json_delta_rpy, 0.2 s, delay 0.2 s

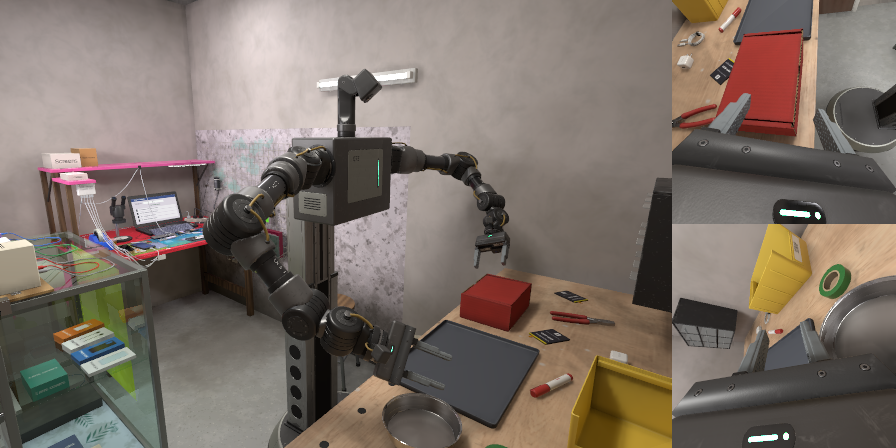R 594 -444 126, 84 44 -33, 3 -63 -78, 45. L 487 274 128, 16 -78 -60, -94 8 -34, 88. Base. Camera 824 -1093 571, -58 78 -23, 80 60 0

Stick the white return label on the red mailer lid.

{"right": {"position": {"x": 3.6, "y": -32.1, "z": -2.4}, "rotation": {"roll": 4.4, "pitch": 2.8, "yaw": -6.2}}}
